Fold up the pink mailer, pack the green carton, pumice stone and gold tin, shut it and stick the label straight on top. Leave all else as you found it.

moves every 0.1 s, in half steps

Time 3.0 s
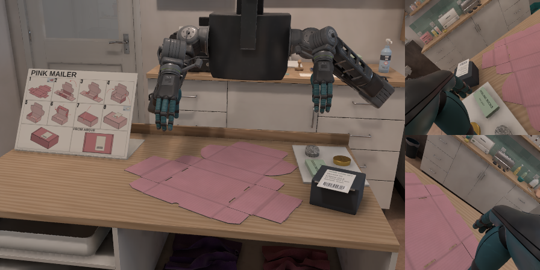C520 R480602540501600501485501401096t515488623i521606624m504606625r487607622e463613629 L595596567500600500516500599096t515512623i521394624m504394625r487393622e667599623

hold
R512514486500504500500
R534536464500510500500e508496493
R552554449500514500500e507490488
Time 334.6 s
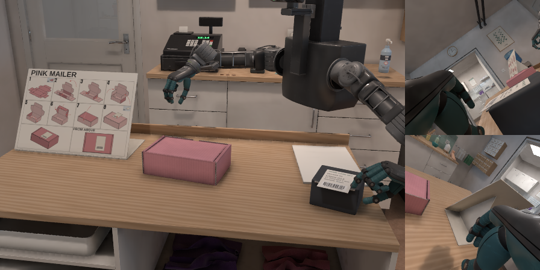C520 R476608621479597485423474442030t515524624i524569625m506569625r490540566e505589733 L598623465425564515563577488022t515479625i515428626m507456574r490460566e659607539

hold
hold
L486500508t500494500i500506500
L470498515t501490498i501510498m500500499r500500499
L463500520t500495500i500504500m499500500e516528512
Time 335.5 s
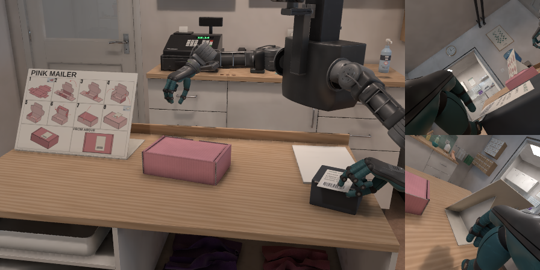C520 R476608621479597485423474442030t515524624i524569625m506569625r490540566e505589733 L590623469425564515563576488008t515470623i515437624m506456574r490460566e663612541

L496500502t500502501
hold
hold
hold
Lt500494500i501506500
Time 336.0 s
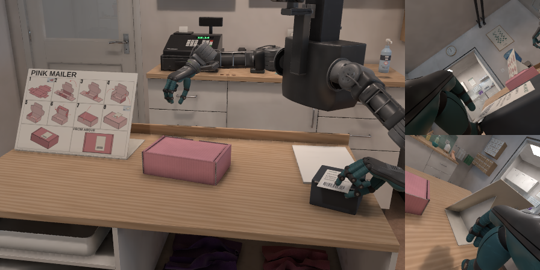C520 R476608621479597485423474442030t515524624i524569625m506569625r490540566e505589733 L589623470425564515563577488013t515473624i515434626m506456575r490460566e663612541

hold
Lt500495500i500507500
Lt500495500i500506500
Lt501495500i501506500
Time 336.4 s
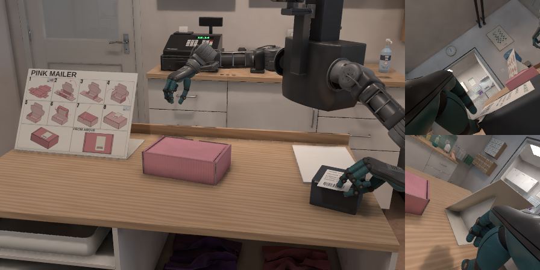C520 R477608621479597485423474442030t515524624i524569625m506569625r490540566e505589733 L590623470425564515563577488003t514467625i516441626m506456575r490460566e663612541

Lt501495500i501507500
Lt501495500i501506499
Lt500495500
Lt500495500i500501500
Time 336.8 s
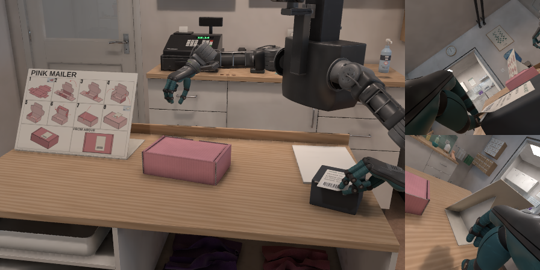C520 R477608621479597485423474442030t515524624i524569625m506569625r490540566e505589733 L590623470425564515563577488000t515462625i517447626m506456575r490460566e663612541

Lt500497499i500504499m500500499r500500499
Lt501494497i501509497m500500497r500500497
Lt501493497i502511496
Lt501492497m500500497r500500497
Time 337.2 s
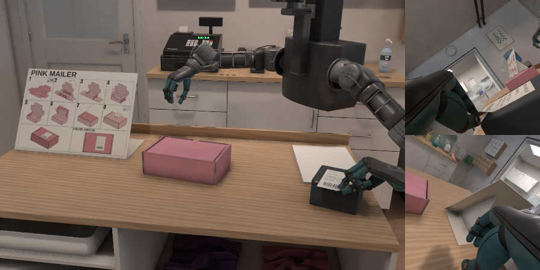C520 R476608621479597485423474442030t515524624i524569625m506569625r490540566e505589733 L589623470425564515563577488000t515461624i517448626m506456572r490460564e663612541

Li502508497m500500497r500500497
Lm500500497r500500497
Lm500500497r500500497
Li501509497m500500497r500500497
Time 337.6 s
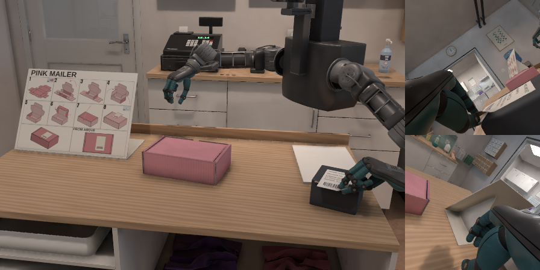C520 R476608621479597485423474442030t515524624i524569625m506569625r490540566e505589733 L589623470425564515563577488000t515460624i518448626m506456568r490460560e663612541

Lm500500497
L500496500m500500497r500499498
L500490500
L501484498m500499498r500499498
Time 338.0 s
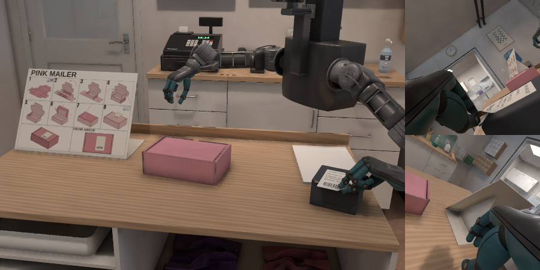C520 R476608621479597485423474442030t515524624i524569625m506569625r490540566e505589733 L589623470425564515563577488000t515460624i517448626m506456565r490459558e663612541

L502478497
L500470496
L499464497m500500499r499498499
L501460503
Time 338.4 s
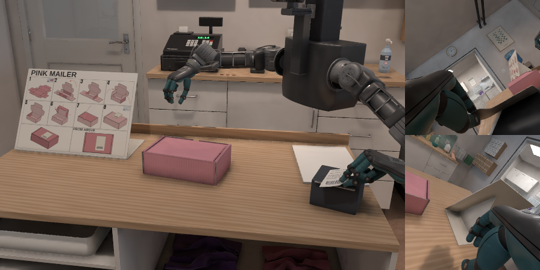C520 R477608621479597485423474442030t515524624i524569625m506569625r490540566e505589733 L589617469425564515563577488000t515460624i517449626m506455563r490458556e663610541

L498454508
L478446518
L451442530500498500500
L422462543499496497500e518508508
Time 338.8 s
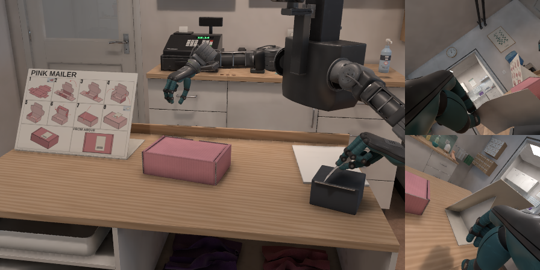C520 R477608621479597485423474442030t515524624i524569625m506569625r490540566e505589733 L585607472425565514563576488000t515460624i517449626m506455563r489456555e666609541

L407484555e515514511
L399498560500496500500
L400498558500494500500
L398498557498494499500
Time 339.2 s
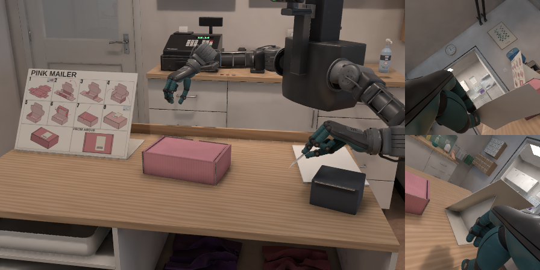C520 R477608621479597485423474442030t515524624i524569625m506569625r490540566e505589733 L568604482426566512565575489000t515460624i517449626m506455563r489456555e667612542

L400498558498494499500e485508498
L400498558500494500500e480502495
L401498556500494500500
L399498555498494499500
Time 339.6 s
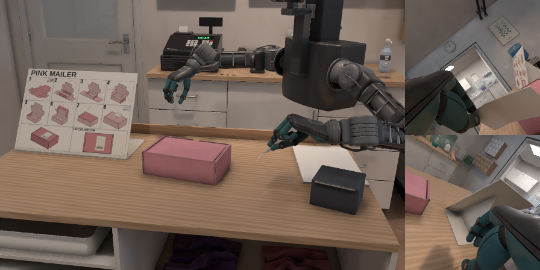C520 R477608621479597485423474442030t515524624i524569625m506569625r490540566e505588733 L546604495426567509566575492000t515460624i517449626m506455563r489456555e662613541

L398500557499494497500
L400498558
L401498556498494499500
L399498555498494499500t502493498
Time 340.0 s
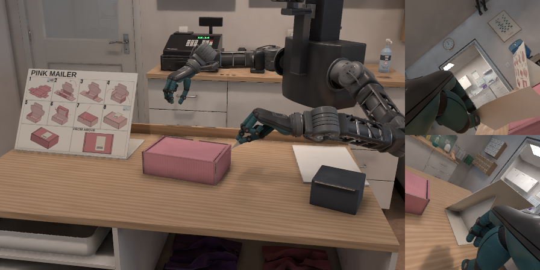C520 R477608621479597485423474442030t515524624i524569625m506569625r490540566e505589733 L525603507427568506567574493000t515460624i517449626m506455563r489456555e652614540

L399498555498494499500e437494494
L398498557499494497500
L401498556499494497500
L401500556498494499500
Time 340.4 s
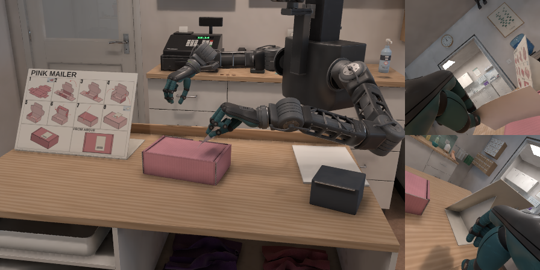C520 R477608621479597485423474442030t515524624i524569625m506569625r490540566e505589733 L505603519428569503569572495000t515460624i517449626m506455563r489456555e638613539

L405504554500494500500
L428514542500496500500
L457524524
L482520508498498499500
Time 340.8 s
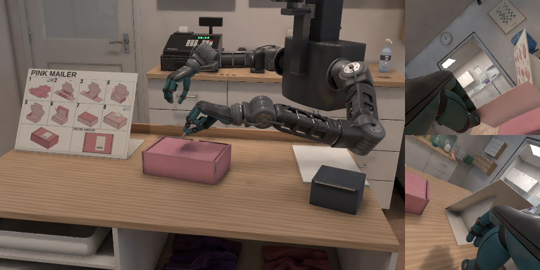C520 R476608621479597485423474442030t515524624i524569625m506569625r490540566e505589733 L490605527428569501569572497000t515460624i517449626m506455563r489456555e626614542

hold
L500500500
hold
hold
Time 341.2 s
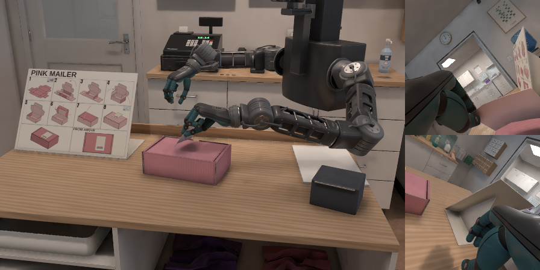C520 R476608621479597485423474442030t515524624i524569625m506569625r490540566e505589733 L489606528428569500569572497000t515460624i517449626m506455563r489456555e626614542

L500500500e504486493
Le512470486
Le513458482
Le512456484
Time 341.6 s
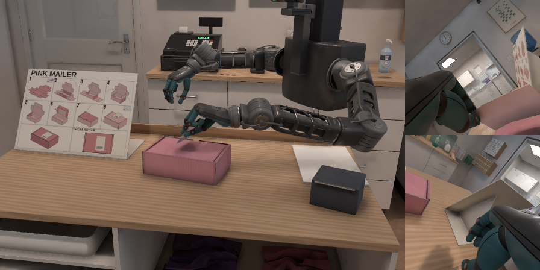C520 R476608621479597485423474442030t515524624i524569625m506569625r490540566e505589733 L489606528428569500569572497000t515460624i517449626m506455563r489456555e627609540

Le511456485
Le507458488
Le508462491
Le507462492
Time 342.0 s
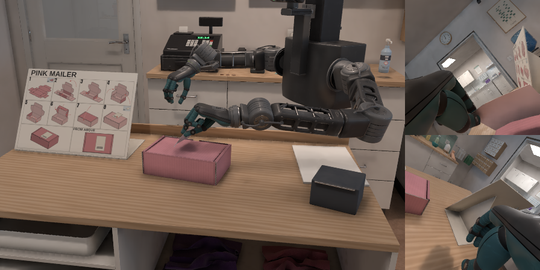C520 R476608621479597485423474442030t515524624i524569625m506569625r490540566e505589733 L489606528428569500569572497000t515460624i517449626m506455563r489456555e629601537

Le504464493
L501500498e503470495
Le504484498
hold
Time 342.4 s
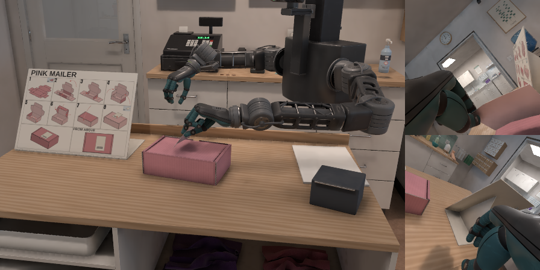C520 R477608621479597485423474442030t515524624i524569625m506569625r490540566e505589733 L489606528428569500569572497000t515460624i517449626m506455563r489456555e630595536

hold
hold
L499498502
L498500503 B501500501
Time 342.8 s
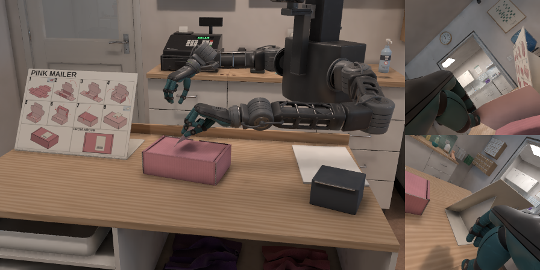C520 R476608621479597485423474442030t515524624i524569625m506569625r490540566e505589733 L489606528428569500569572497000t515460624i517449626m506455563r489456555e630595536

L496500507500502500500 B502499503
L495500509 B503498506
L493498512502504501500 B504497508
L493500517 B505496509
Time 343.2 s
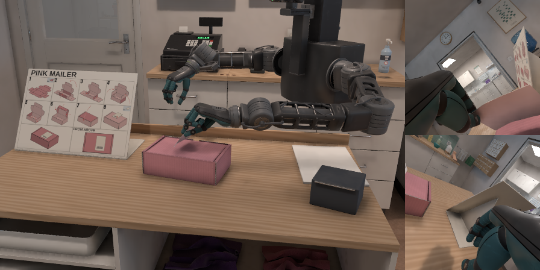C520 R476608619479597484424474441030t515524624i524569625m506569625r490540566e503589732 L489606528428569500569572497000t515460624i517449626m506455563r489456555e630595536

L492500518500504500500 B505496511
L490498522500506500500 B506495513
L487502523500506500500 B507494515
L486502524500506500500 B508493516
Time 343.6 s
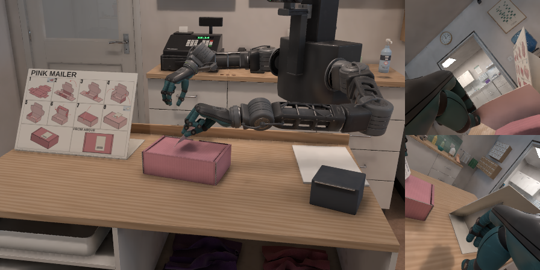C520 R475608614480597483426474438030t515524624i524569625m506569625r490540566e498589728 L489607528428569500569572497000t515460624i517449626m506455563r489456555e630597538

L483500530500508500500 B509493517
L485498531500508500500 B510493519
L485500531500508500500 B510492521
L484500532500508500500e485500503 B510490522
